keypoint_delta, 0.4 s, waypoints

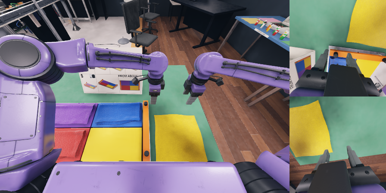R 234 431 303, -1 100 -4, 1 4 100, 58. L 44 431 305, -1 100 -5, -1 -5 -100, 59. Base. Head 0 54. Camera 560, 0 81 58, 100 0 0

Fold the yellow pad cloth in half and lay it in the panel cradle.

R545507494502504510502498510 L546507495502504510502497510 B500500500
